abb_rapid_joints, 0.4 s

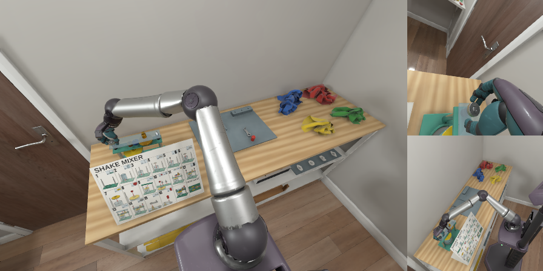R joints 1 59 51 68 -38 37 -12, 631 343 223, -1 -3 -100, 55 83 -3, 34, tips 15 22 124, 24 71 125, 6 71 125, -10 41 64, -21 39 58. Torso joints 810. Base. Camera 16 125 833, 61 -25 -75, -37 -93 0
MoveAbsJ [0.8,59.3,51.1,68.3,-38.2,36.8,-12.1], vmax, fine, tool0;
g_MoveTo 33.7;
Set_thumb [15.2,22.3,124.2];
Set_index [23.6,70.7,125.1];
Set_middle [5.9,71.2,125.3];
Set_ring [-9.6,40.6,64.2];
Set_little [-21.4,39.0,58.3];
Set_torso [810.1];
Set_base [0.0,0.0,0.0];

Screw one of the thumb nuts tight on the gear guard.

MoveAbsJ [-2.8,77.0,70.6,38.6,-32.4,74.4,-71.0], vmax, fine, tool0;
g_MoveTo 22.1;
Set_thumb [15.2,28.5,124.2];
Set_index [23.7,64.9,125.2];
Set_middle [6.2,63.8,125.4];
Set_ring [-9.6,40.5,65.9];
Set_little [-21.3,39.2,59.9];
Set_base [0.0,-0.1,0.0];
